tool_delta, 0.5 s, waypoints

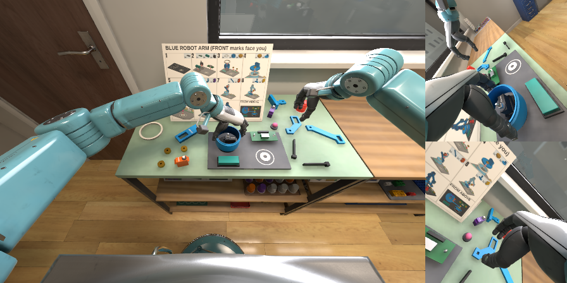R 316 345 389, 0 100 0, 11 0 99, 49, tips 16 14 124, 21 79 126, 4 79 126. L 62 401 325, 0 100 4, -97 1 -22, 87, tips 15 11 123, 21 -91 126, 4 -91 125. Base. Camera 1275, 0 80 59, 100 0 0

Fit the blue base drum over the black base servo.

R500500500500500500501t500500500i500500500m500500500 L500499517501500502485t500486503i499510501m501507499 B500500500
